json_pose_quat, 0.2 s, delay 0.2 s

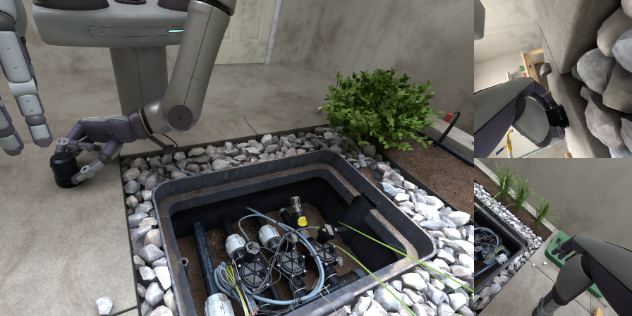R 558 -239 816, 0 0 -100, 100 0 0, 106, tips 16 -12 136, 28 115 137, 5 116 138, -18 116 134. L 401 -245 592, 42 -81 -40, 89 46 0, 37, tips 17 -23 137, 25 -77 138, 5 -76 138, -11 -28 76. Camera 875 -184 967, -63 45 -63, 50 86 11
{"right": {"position": [0.558, -0.239, 0.816], "rotation": [0.001, 0.707, 0.707, 0.000], "gripper": 0.106, "thumb": [0.016, -0.012, 0.136], "index": [0.028, 0.115, 0.137], "middle": [0.005, 0.116, 0.138], "ring": [-0.018, 0.116, 0.134]}, "left": {"position": [0.401, -0.245, 0.592], "rotation": [0.468, 0.433, 0.715, -0.286], "gripper": 0.037, "thumb": [0.017, -0.023, 0.137], "index": [0.025, -0.077, 0.138], "middle": [0.005, -0.076, 0.138], "ring": [-0.011, -0.028, 0.076]}}

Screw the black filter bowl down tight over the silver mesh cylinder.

{"left": {"position": [0.401, -0.245, 0.615], "gripper": 0.022, "thumb": [0.021, -0.064, 0.122], "index": [0.023, -0.053, 0.131], "middle": [0.005, -0.056, 0.130], "ring": [-0.011, -0.028, 0.071]}}
